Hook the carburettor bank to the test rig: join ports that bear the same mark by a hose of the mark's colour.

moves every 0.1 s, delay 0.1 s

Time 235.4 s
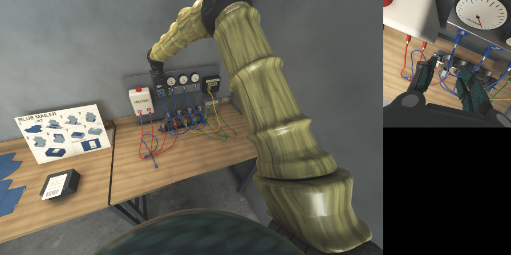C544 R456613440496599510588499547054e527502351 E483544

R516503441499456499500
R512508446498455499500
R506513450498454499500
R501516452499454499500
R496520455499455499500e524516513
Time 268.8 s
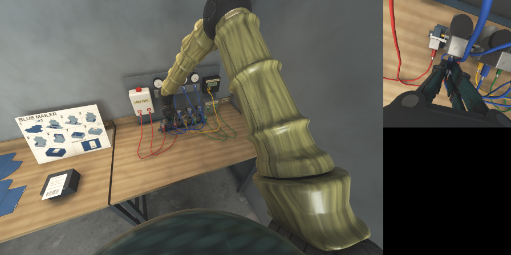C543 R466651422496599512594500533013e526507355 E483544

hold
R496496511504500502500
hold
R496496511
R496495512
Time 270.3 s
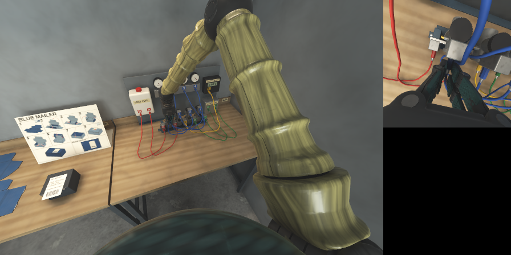C544 R466651422496599512594500534013e527508355 E483544

R500499500501500500513
R500499501
hold
hold
hold
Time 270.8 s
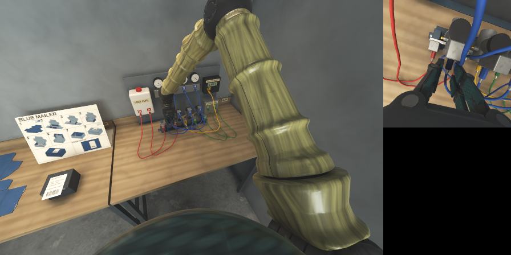C543 R466651422496599513594500534026e527507355 E483544

hold
hold
R501484496500500500528e509490496
R502470491
R507465478
R511468466
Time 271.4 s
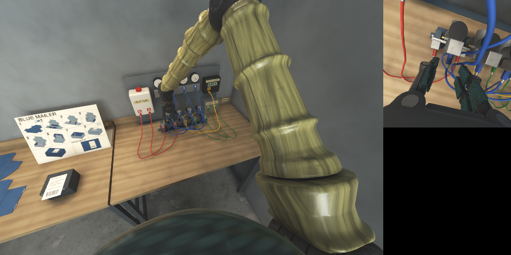C544 R467643419496599513594500533055e529503352 E483544

R513463459
R515457456498500500500
R515450456497500499500e529458464
R514446459497500499500
R513444461497500499500
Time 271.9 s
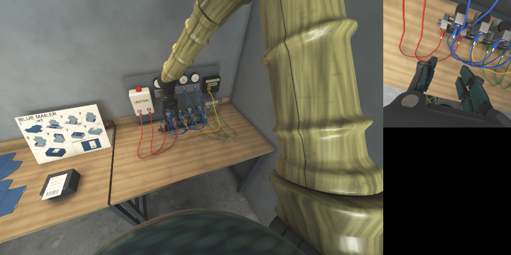C543 R475620397496599512594500533054e539480335 E483544

R512446463
R510456470
R507468478e521484478
R503484489e514494491
R501496498e505499499
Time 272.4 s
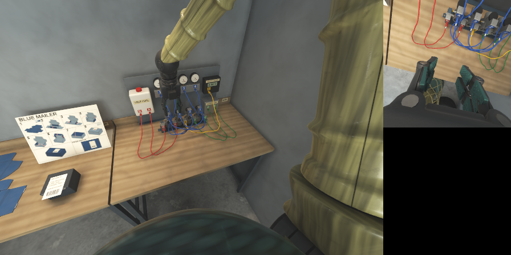C543 R480597382496599510594500533054e553464316 E483544

Re500501502
R499500500499500500500
hold
hold
hold
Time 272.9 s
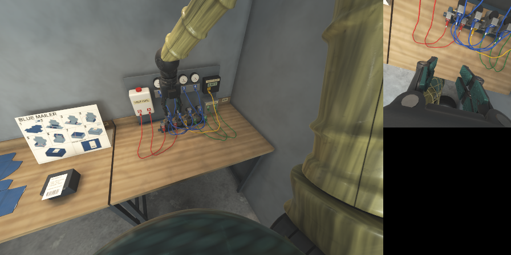C543 R480597381496600509594500534054e554464316 E483544

hold
hold
hold
hold
hold
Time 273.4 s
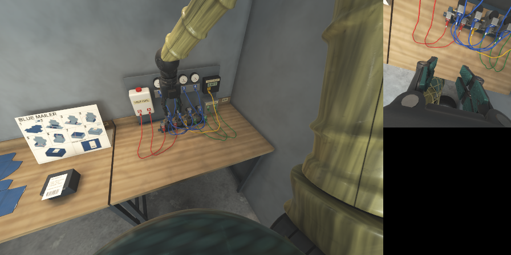C543 R480597381496600509594500534054e554464316 E483544

hold
hold
hold
hold
hold
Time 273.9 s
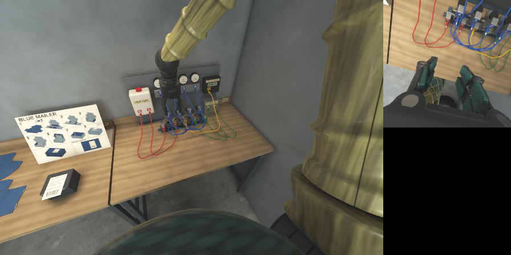C543 R480597381496600509594500533054e555464316 E483544

done
